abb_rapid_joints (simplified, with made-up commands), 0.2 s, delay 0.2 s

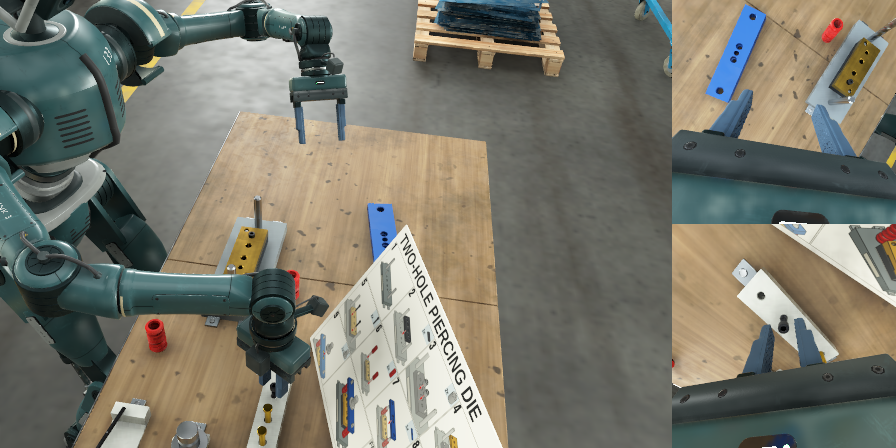R joints 80 28 -82 54 -99 88 -49, 606 -250 60, -1 0 -100, 96 -28 -1, 26. L joints 71 65 -57 110 -85 76 -12, 482 233 212, 31 -44 -84, -81 -58 0, 72. Torso joints 377. Base. Camera 876 -784 925, -24 71 -66, 93 37 6
T_ROB_R: MoveAbsJ [79.7,28.4,-81.7,54.1,-99.2,87.9,-48.7], v10, fine, tool0;
T_ROB_R: g_MoveTo 25.9;
T_ROB_L: MoveAbsJ [71.2,64.8,-56.6,109.8,-85.1,75.9,-11.9], v10, fine, tool0;
T_ROB_L: g_MoveTo 71.9;
Set_torso [377.3];
Set_base [0.0,0.0,0.0];

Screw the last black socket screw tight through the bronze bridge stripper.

T_ROB_R: MoveAbsJ [79.6,28.2,-82.0,53.9,-99.5,87.7,-48.6], v10, fine, tool0;
T_ROB_R: g_MoveTo 0.0;
